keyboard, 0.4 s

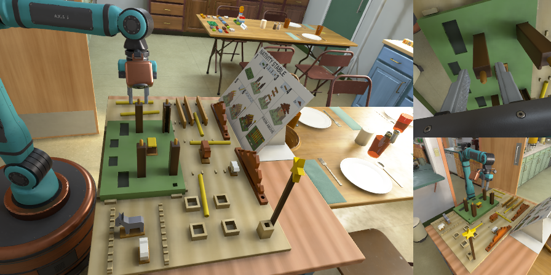R -158 447 753, 5 98 -20, 98 -1 22, 36. Base. Camera 1530, 8 60 80, 99 -14 0

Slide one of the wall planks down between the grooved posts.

> d18 r14 w28 i2
